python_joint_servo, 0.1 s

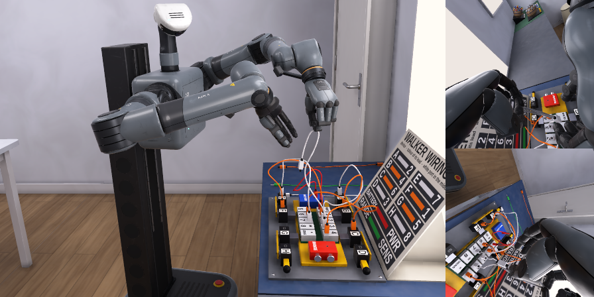R joints 6 89 8 113 -64 67 90, 476 -258 291, 58 -5 -81, -15 97 -17, 31, tips 17 23 124, 26 70 125, 6 70 124, -15 70 121. L joints 114 18 -83 71 103 -52 21, 563 -254 322, -1 0 -100, -52 85 0, 0, tips 18 -39 108, 24 -50 109, 6 -45 63, -14 -43 56. Torso joints 558. Base. Camera 609 -1358 623, -26 92 -30, 97 26 -5
right.servo_j([0.098, 1.557, 0.138, 1.976, -1.120, 1.167, 1.577])
right.gripper.move(0.031)
right.move_thumb(0.017, 0.023, 0.124)
right.move_index(0.026, 0.070, 0.125)
right.move_middle(0.006, 0.070, 0.124)
right.move_ring(-0.015, 0.070, 0.121)
left.servo_j([1.987, 0.308, -1.457, 1.245, 1.805, -0.899, 0.370])
left.gripper.move(0.000)
left.move_thumb(0.018, -0.039, 0.108)
left.move_index(0.024, -0.050, 0.109)
left.move_middle(0.006, -0.045, 0.063)
left.move_ring(-0.014, -0.043, 0.056)
torso.move(0.558)
base.move(0.000, 0.000, 0.000)

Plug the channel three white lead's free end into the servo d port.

right.servo_j([0.131, 1.548, 0.069, 1.959, -1.126, 1.140, 1.555])
right.move_index(0.025, 0.071, 0.125)
right.move_ring(-0.014, 0.071, 0.121)
left.servo_j([1.991, 0.308, -1.453, 1.246, 1.805, -0.904, 0.374])
left.move_thumb(0.019, -0.050, 0.102)
left.move_index(0.023, -0.039, 0.102)
left.move_middle(0.006, -0.044, 0.064)
left.move_ring(-0.013, -0.042, 0.057)
